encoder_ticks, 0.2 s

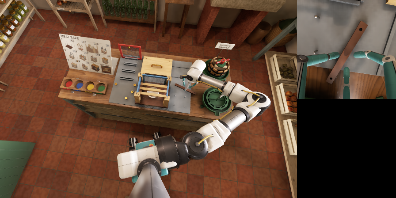R joints 87 76 -105 114 81 -73 80, 477 -436 40, 0 0 -100, 76 -66 0, 39, tips 0 -26 199, 23 13 199, -22 13 199. Torso joints 372. Base. Camera 53 -22 1071, 35 -7 -93, -21 -98 -1
3037,2912,856,3341,2965,1216,2962,39,0,-26,199,23,13,199,-22,13,199,372,0,0,2048

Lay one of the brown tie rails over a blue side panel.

3015,2902,848,3329,2948,1240,2967,40,0,-26,199,23,14,199,-22,13,199,372,0,0,2048
